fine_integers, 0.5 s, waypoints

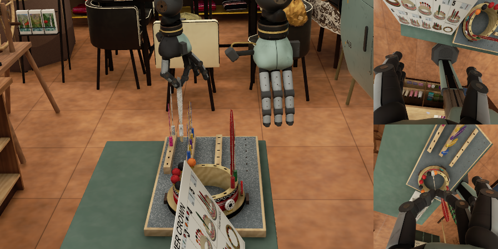R 575 -190 1154, -6 -3 -100, -85 -51 7, 0, tips 0 -8 144, 23 78 145, 0 6 146, -23 80 144. L 387 214 1258, 0 0 -100, 0 -100 0, 126, tips 0 76 145, 23 -74 147, 0 -74 147, -23 -74 147. Base. Camera 589 1218 1727, -2 -89 -45, -100 5 -5
57453,-18993,115360,26841,-15167,-559,0,0,-776,14418,2303,7823,14459,0,582,14601,-2303,7971,14414,38669,21441,125813,31412,18,-26,12610,0,7574,14486,2303,-7403,14656,0,-7404,14655,-2303,-7404,14655,0,0,0

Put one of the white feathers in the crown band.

55283,-14035,115272,29091,-9855,-384,0,0,1511,13045,2303,7847,14457,0,-2880,12149,-2303,7844,14462,38704,21466,125796,31413,20,-34,12610,0,7573,14486,2303,-7403,14656,0,-7404,14655,-2303,-7404,14655,-3,-10,-1
